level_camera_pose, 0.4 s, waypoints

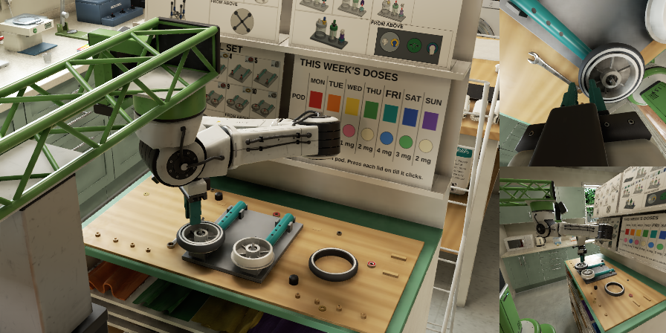R -141 957 1504, 0 100 0, 41 0 -91, 24. Base. Camera 1059, 0 47 88, 100 -1 0
R465739626500600500541500409024 B500500500

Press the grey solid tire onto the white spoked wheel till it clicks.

R467736621500600500541500409073
